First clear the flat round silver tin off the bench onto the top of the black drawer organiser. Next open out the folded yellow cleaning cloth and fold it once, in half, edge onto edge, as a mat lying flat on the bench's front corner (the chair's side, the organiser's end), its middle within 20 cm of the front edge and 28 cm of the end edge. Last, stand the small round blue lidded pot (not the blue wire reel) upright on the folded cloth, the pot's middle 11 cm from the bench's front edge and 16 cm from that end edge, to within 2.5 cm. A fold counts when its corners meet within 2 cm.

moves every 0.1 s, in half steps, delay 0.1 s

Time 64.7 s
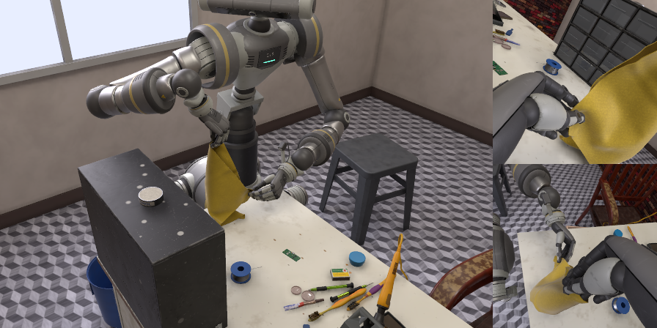C531 R479650527480594528596524489000t511536606i517541605m502543607r489539602l476540591e399631546 L505697532405532492492500600000t514457603i517440608m503455607r489462602l477461592e585684626

Li500498500
hold
hold
Li500498500
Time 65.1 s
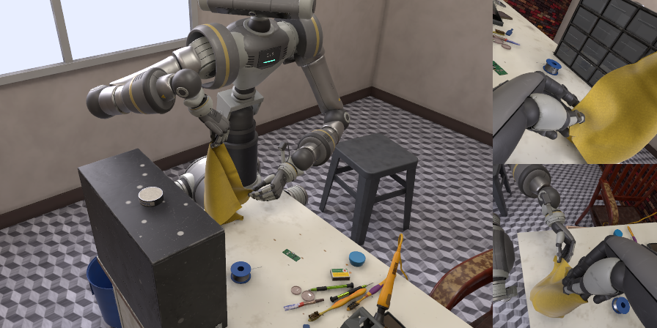C531 R479650527480594528596524489000t511536606i517541605m502543607r489539602l476540591e399631546 L505697532405532492492500600000t514457603i517438608m503455607r489462602l477461592e585684626

hold
hold
Li500498500
hold
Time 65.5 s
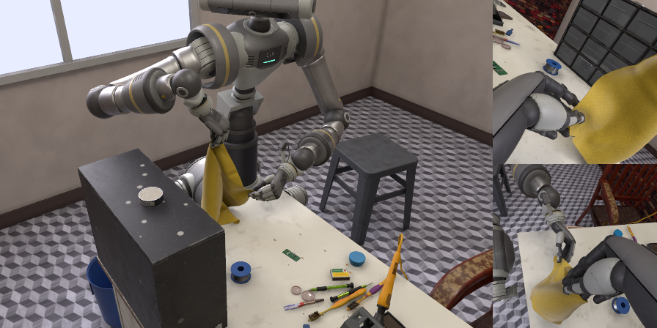C531 R479650527480594528596524489000t511536606i517541605m502543607r489539602l476540591e399631546 L505697532405532492492500600000t514457603i517436608m503455607r489462602l477461592e585684626

hold
Li500498500
hold
hold
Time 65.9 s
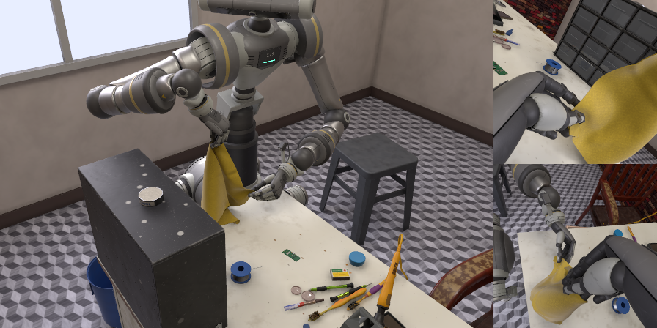C531 R479650527480594528596524489000t511536606i517541605m502543607r489539602l476540591e399631546 L505697532405532492492500600000t514457603i517434608m503455607r489462602l477461592e585684626

Li500498500
hold
hold
Li500498500
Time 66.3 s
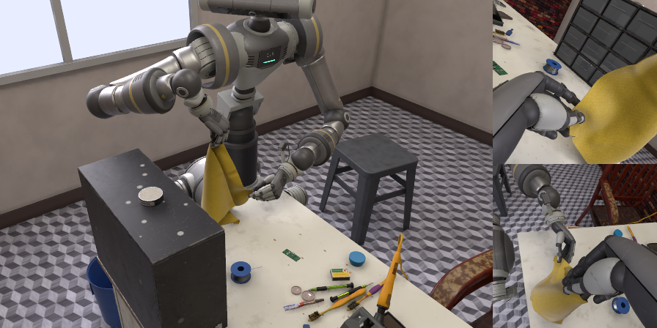C531 R479650527480594528596524489000t511536606i517541605m502543607r489539602l476540591e399631546 L505697532405532492492500600001t514456603i517432608m503455607r489462602l477461592e585684626

hold
hold
Li500498500
hold
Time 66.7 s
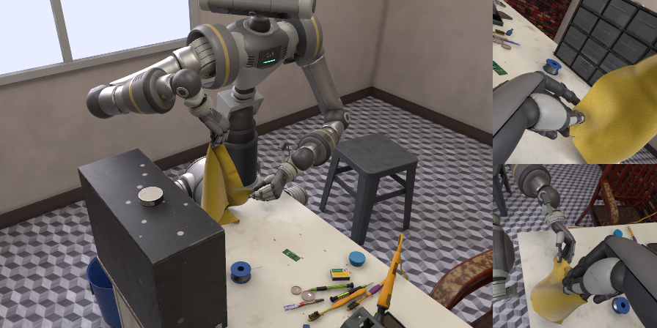C531 R479650527480594528596524489000t511536606i517541605m502543607r489539602l476540591e399631546 L505697532405532492492500600001t514456603i517430608m503455607r489462602l477461592e585684626

hold
Li500498500
hold
hold
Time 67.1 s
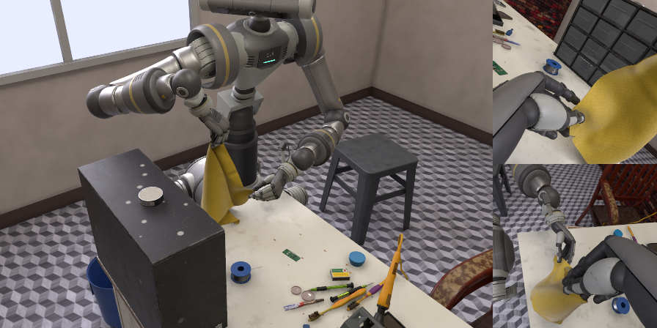C531 R479650527480594528596524489000t511536606i517541605m502543607r489539602l476540591e399631546 L505697532405532492492500600002t514456603i517428608m503455607r489462602l477461592e585684626

Li500498500
hold
hold
Li500498500
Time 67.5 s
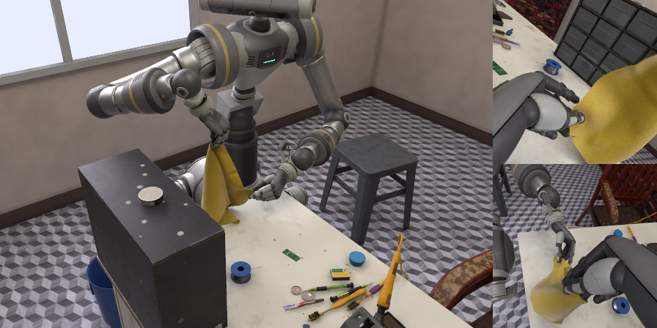C531 R479650527480594528596524489000t511536606i517541605m502543607r489539602l476540591e399631546 L505697532405532492492500600003t514456603i517426608m503455607r489462602l477461592e585684626

hold
hold
Li500498500
hold
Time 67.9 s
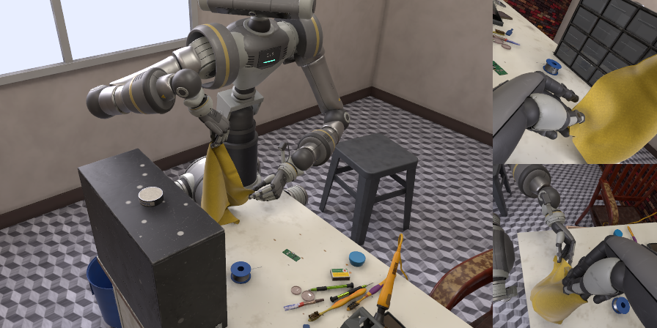C531 R479650527480594528596524489000t511536606i517541605m502543607r489539602l476540591e399631546 L505697532405532492492500600004t514456603i517424608m503455607r489462602l477461592e585684626

hold
hold
hold
hold
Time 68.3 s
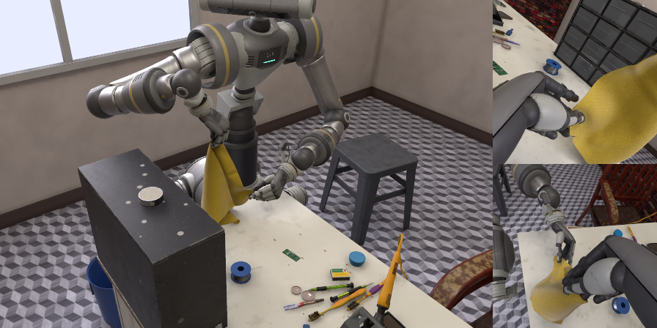C531 R479650527480594528596524489000t511536606i517541605m502543607r489539602l476540591e399631546 L505697532405532492492500600005t514456603i517423608m503455607r489462602l477461592e585684626

Li501501500
Li501504501
hold
Li501504501
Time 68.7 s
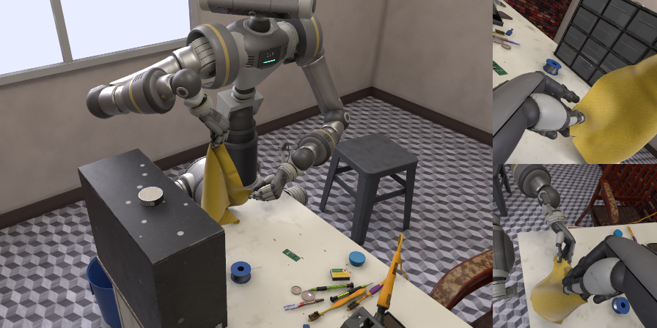C531 R479650527480594528596524489000t511536606i517541605m502543607r489539602l476540591e399631546 L505697532405532492492500600003t514456603i518427608m503455607r489462602l477461592e585684626

hold
Li501504500
Li501504500
Li501504500
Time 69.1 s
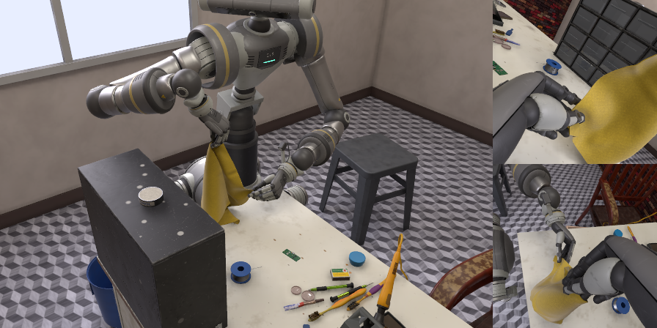C531 R479650527480594528596524489000t511536606i517541605m502543607r489539602l476540591e399631546 L505697532405532492492500600000t514456603i519432609m503455607r489462602l477461592e585684626

Li500504500
Li500504500
Li500504500
Li500504500
Li499504500
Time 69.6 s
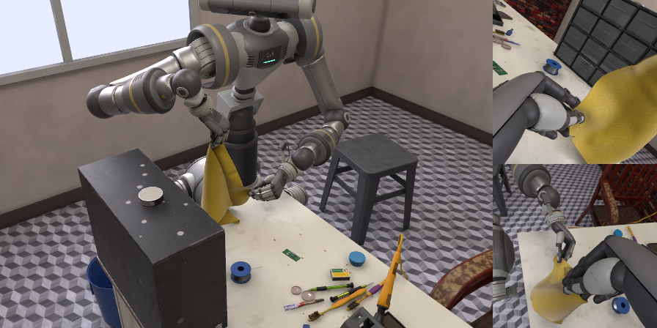C531 R479650527480594528596524489000t511536606i517541605m502543607r489539602l476540591e399631546 L505697532405532492492500600000t514456603i519442609m503455607r489462602l477461592e585684626

Li499503500
hold
hold
Li500502500
hold
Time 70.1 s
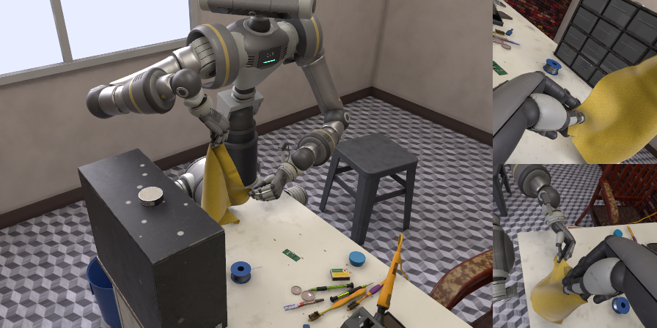C531 R479650527480594528596524489000t511536606i517541605m502543607r489539602l476540591e399631546 L505697532405532492492500600000t514456603i519445608m503455607r489462602l477461592e585684626

hold
Li500501500
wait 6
L507490508502498493500
L516478518508496483500
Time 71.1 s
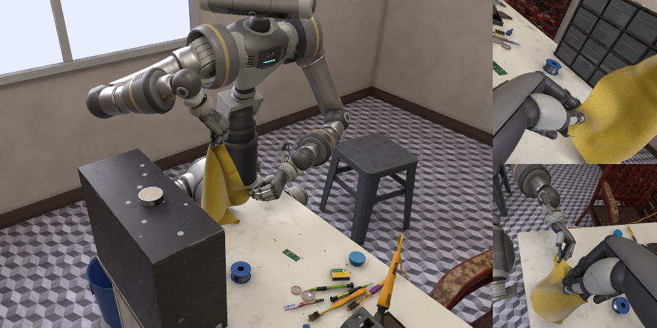C531 R479650527480594528596524489000t511536606i517541605m502543607r489539602l476540591e399631546 L506697532406533492491499600000t514457603i519445608m503455607r489462602l477461592e584685627

L524468526511494474500
L527462530514494469500
L530456531513494467500
L530454531515494466500
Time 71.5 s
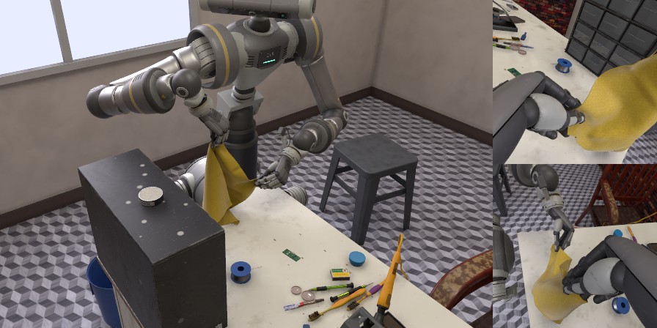C531 R479650527480594528596524489000t511536606i517541605m502543607r489539602l476540591e399631546 L512689538416553492486493599000t514457603i519445608m503455607r489462602l477461592e585685631

L528454531515494466500
L524454533515494464500
L522450531515494464500
L517448530515494464500
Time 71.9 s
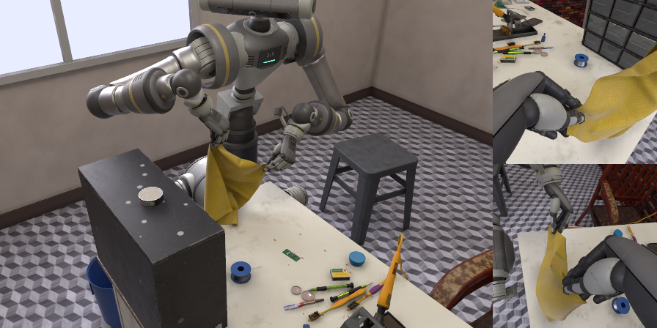C531 R479650527480594528596524489000t511536606i517541605m502543607r489539602l476540591e399631546 L518680545432574495478487597000t514457603i519445608m503455607r489462602l477461592e588682624

L513448530515494464500
L510446528515494466500e505460415
L506444527515494466500e512438399
L503444524517494466500e513416388
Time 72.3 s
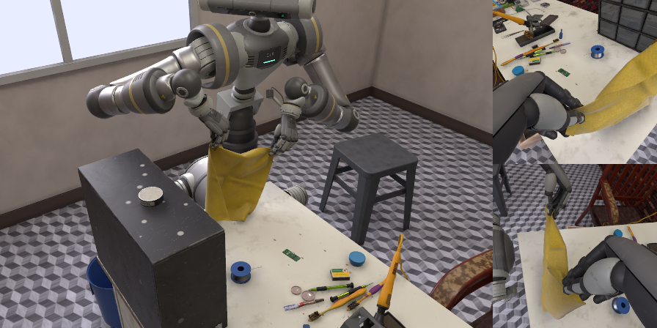C531 R479650527480594528596524489000t511536606i517541605m502543607r489539602l476540591e399631546 L521670551450587499471484594000t514457603i519445608m503455607r489462602l477461592e589677612

L500444521515494466500e511398388
L497446518514494469500e523364393
L494448516514496469500e527324399
L495446512514494469500e510310412
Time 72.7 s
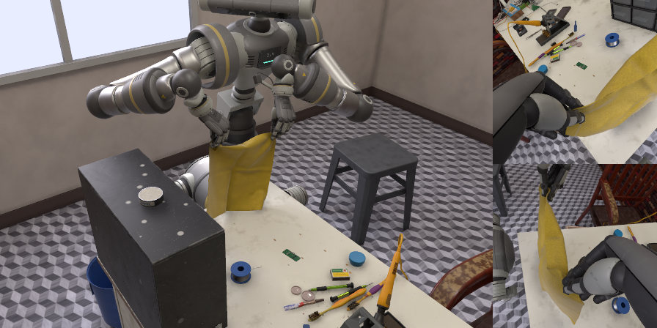C531 R479650527480594528596524489000t511536606i517541605m502543607r489539602l476540591e399631546 L521659556472596507462482591000t514457603i519445608m503455607r489462602l477461592e593655589

L495450510513494471500e490340436
L494460508510496478500e480382460
L495476506507498488500e484432480
L499490502503498495500
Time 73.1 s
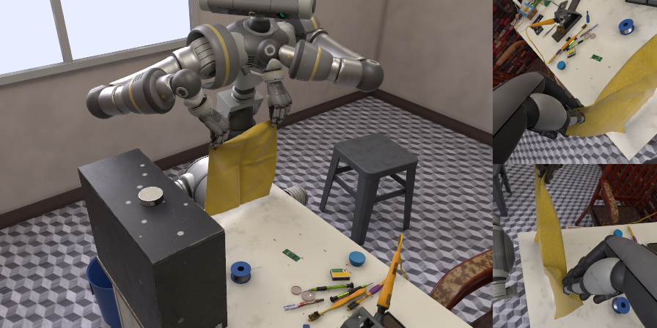C531 R479650527480594528596524489000t511536606i517541605m502543607r489539602l476540591e399631546 L520649558491599515455483588000t514457603i519445608m503455607r489462602l477461592e592618574

hold
hold
hold
hold
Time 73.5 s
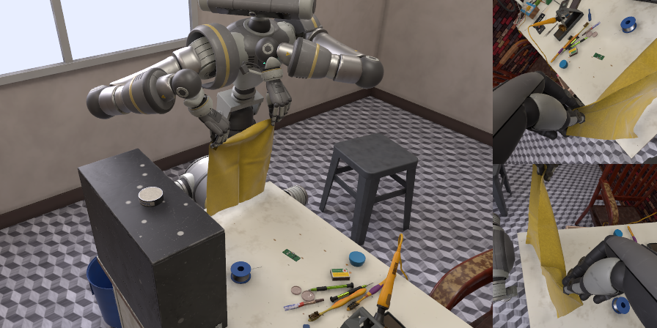C531 R479650527480594528596524489000t511536606i517541605m502543607r489539602l476540591e399631546 L520649558492599515455483588000t514457603i519445608m503455607r489462602l477461592e591618574

hold
hold
hold
hold
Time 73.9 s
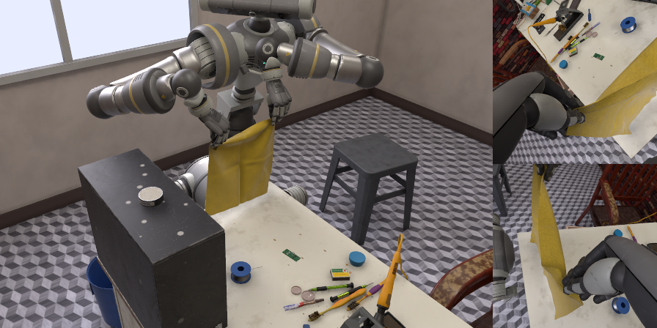C531 R479650527480594528596524489000t511536606i517541605m502543607r489539602l476540591e399631546 L520649558492599515455483588000t514457603i519445608m503455607r489462602l477461592e591618574

hold
hold
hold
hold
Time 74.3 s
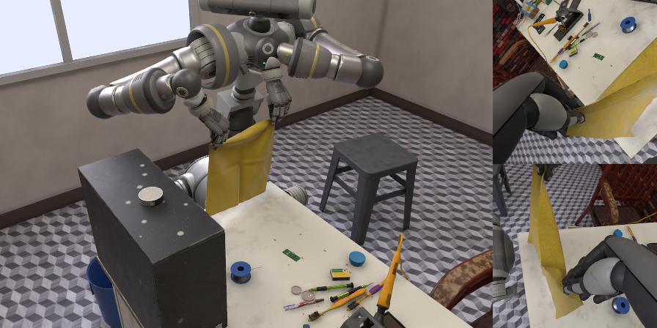C531 R479650527480594528596524489000t511536606i517541605m502543607r489539602l476540591e399631546 L520649558492599515455483588000t514457603i519445608m503455607r489462602l477461592e591618574

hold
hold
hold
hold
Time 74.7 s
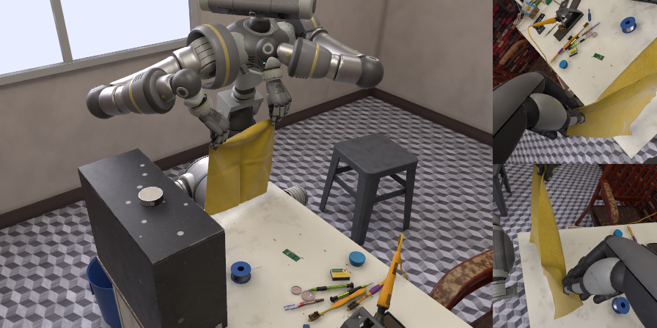C531 R479650527480594528596524489000t511536606i517541605m502543607r489539602l476540591e399631546 L520649558492598515455483588000t514457603i519445608m503455607r489462602l477461592e591618574

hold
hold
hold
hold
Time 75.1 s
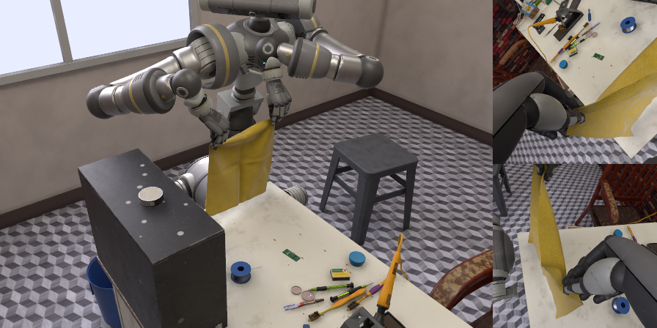C531 R479650527480594528596524489000t511536606i517541605m502543607r489539602l476540591e399631546 L520649558492599515455483588000t514457603i519445608m503455607r489462602l477461592e591618574

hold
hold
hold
R504510486498502501500 L512504484502500499500e515484510
R508522469494504500500 L523510466e530468518
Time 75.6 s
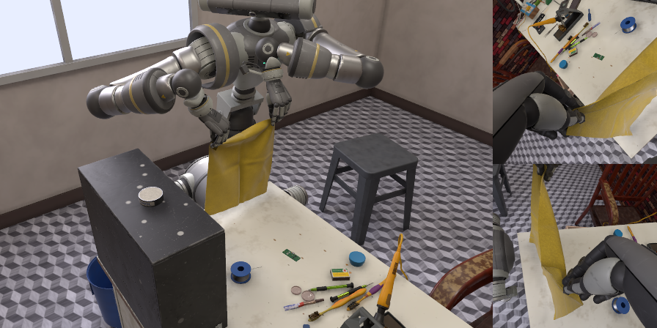C531 R479650527480594528596524489000t511536606i517541605m502543607r489539602l476540591e399631546 L520649558492599515455483588000t514457603i519445608m503455607r489462602l477461592e591618574

R516530454491508498500 L536518452502500501500e539458526
R524532447489510499500 L542524444503502503500e539456528
R533532442489510499500 L546526437505502503500e535466527
R539532441489510497500 L548528436505500503500e527492521
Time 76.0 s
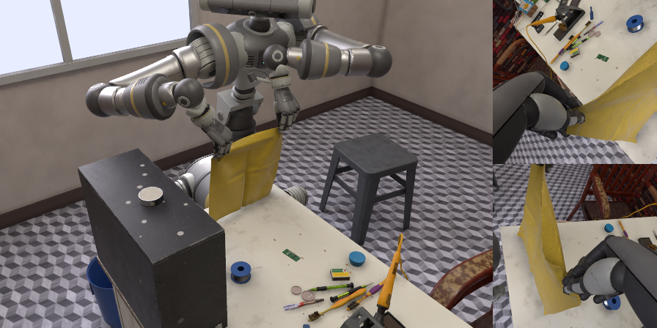C531 R482655518482595523596523483000t511536605i517541605m502543607r489539602l476540591e400628543 L527653549491598517456480587000t514457603i519445608m503455607r489462602l477461592e599610579

R543532440487510498500 L548532436e522512517
R543534442487510498500 L547538439502500501500e516522512
R542538444487510498500 L543544442505500503500e509536510
R539546449487510498500 L541552447505500503500e507546508
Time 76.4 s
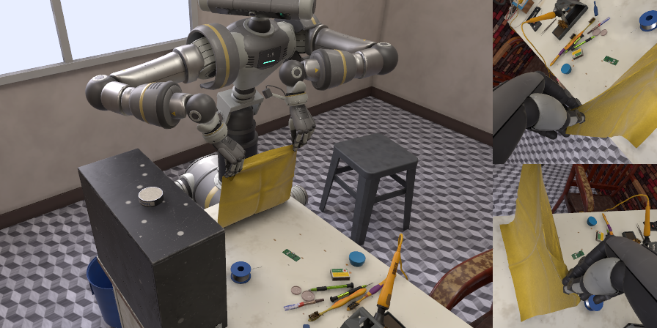C531 R491662505484597517595520474000t511536605i517542605m502543607r489539602l476540591e405618534 L537659535489597520456477587000t514457603i519445608m503455607r489462602l477461592e603611582

R537554454487510500500 L538560451
R533560457489510499500 L535564455502500501500
R532562459489510497500 L533564455505500503500
R530562460487512498500 L531566458
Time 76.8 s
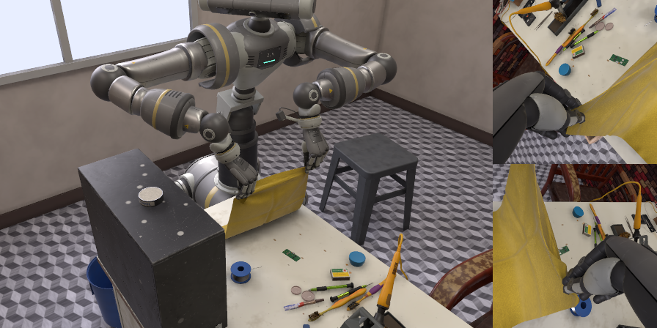C531 R500675493486599508592516465000t511536605i517542605m502543607r489539602l476540591e416605523 L546673523488596524457473586000t514457603i519445608m503455607r489462602l477461592e603622583

R530562460487512498500 L533566457502500501500
R532562459487510498500 L533566457505500503500
R529562458487510498500e558508462 L533566455e481526491
R530560460489510497500 L531564458502500501500
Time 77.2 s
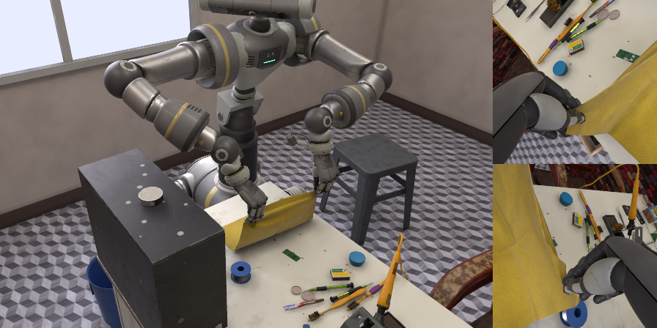C531 R506687485488599501590512457000t511536605i517542605m502543607r489539602l476540591e426602516 L552686515486595527457469585000t514457603i519445608m503455607r489462602l477461592e601628583

R527556465489510499500e556516469 L528558461502500501500
R526550467489508499500e555512474 L525554466502500501500
R521540473491506498500e544512481 L523544471502500501500
R513526482493506498500e532510489 L515530479
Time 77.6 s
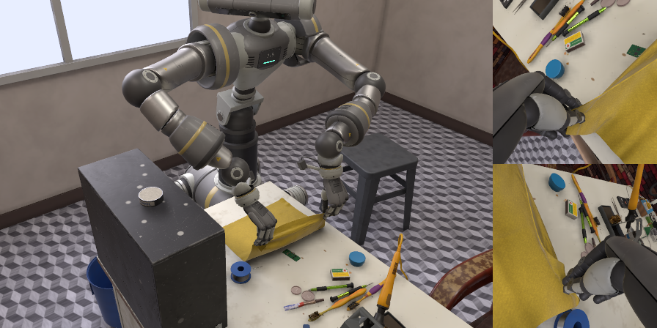C531 R512699477488599494587507450000t512536605i517542605m502543607r489539602l476540591e438605509 L558699507485594530458467584000t514457603i519445608m503455607r489462602l477461592e596634580

R506514492e517506493 L507516490
Re506504498 L503506497500500500500
hold
hold
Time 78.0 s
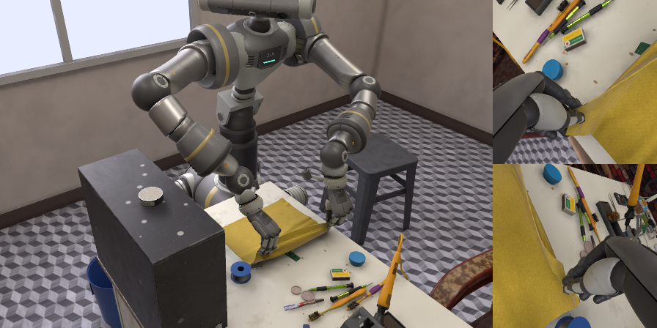C531 R514703474489599491585505448000t511536605i517542605m502543607r489539602l476540591e442607508 L561703504484594531458466584000t514457603i519445608m503455607r489462602l477461592e593635579

hold
hold
hold
hold
